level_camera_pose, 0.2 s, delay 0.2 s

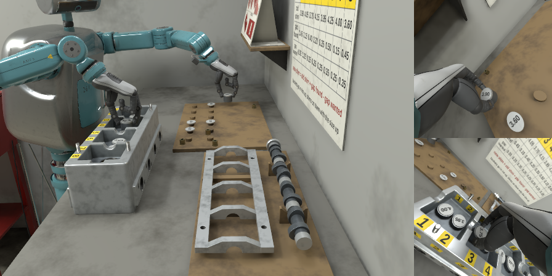R -234 313 924, 1 100 0, 100 -1 -2, 17, tips 15 25 124, 15 69 125, 7 44 63. L 66 370 1358, 2 100 -1, -98 2 18, 18, tips 15 -24 124, 16 -69 125, 7 -45 63. Base. Camera 430, -2 38 93, 100 4 0
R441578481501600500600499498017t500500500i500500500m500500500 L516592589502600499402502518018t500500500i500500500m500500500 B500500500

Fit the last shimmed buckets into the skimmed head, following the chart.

R442579481501600500600499498002t501512498i501488497 L516592590502600499402502518003t501488497i502512497
